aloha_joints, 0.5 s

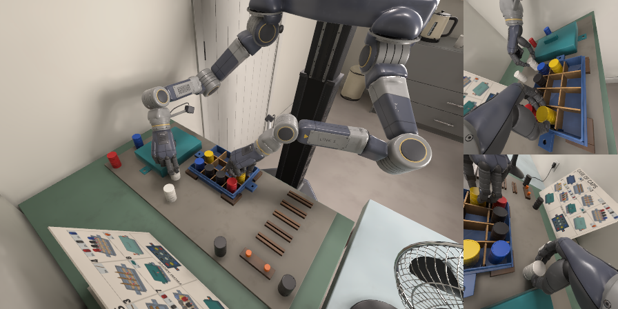R joints 39 50 -51 66 63 -74 -46, 591 -212 78, 0 1 -100, 61 79 0, 27, tips 15 25 124, 24 67 125, 6 67 125, -10 41 57, -22 41 51. L joints 33 59 -93 97 49 -54 16, 463 -12 76, 1 -1 -100, -62 79 -1, 28, tips 15 -24 124, 24 -67 125, 6 -67 125, -10 -43 56, -22 -42 51. Torso joints 598. Base. Camera 888 269 656, -57 -43 -70, -62 79 2
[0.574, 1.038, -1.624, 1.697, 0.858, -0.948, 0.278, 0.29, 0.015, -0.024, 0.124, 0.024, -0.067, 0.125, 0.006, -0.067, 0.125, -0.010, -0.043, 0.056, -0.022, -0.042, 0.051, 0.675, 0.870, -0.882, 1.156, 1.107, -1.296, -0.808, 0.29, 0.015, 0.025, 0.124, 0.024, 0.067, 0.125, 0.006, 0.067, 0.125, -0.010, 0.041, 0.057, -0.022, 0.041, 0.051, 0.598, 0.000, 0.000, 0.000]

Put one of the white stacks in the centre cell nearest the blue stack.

[0.572, 1.054, -1.610, 1.712, 0.871, -0.966, 0.285, 0.50, 0.015, -0.013, 0.124, 0.024, -0.080, 0.125, 0.006, -0.080, 0.125, -0.010, -0.041, 0.059, -0.022, -0.042, 0.053, 0.728, 0.888, -0.899, 1.486, 1.090, -1.460, -0.539, 0.13, 0.015, 0.037, 0.121, 0.023, 0.061, 0.124, 0.006, 0.061, 0.123, -0.011, 0.042, 0.056, -0.021, 0.042, 0.051, 0.598, 0.000, 0.000, 0.000]
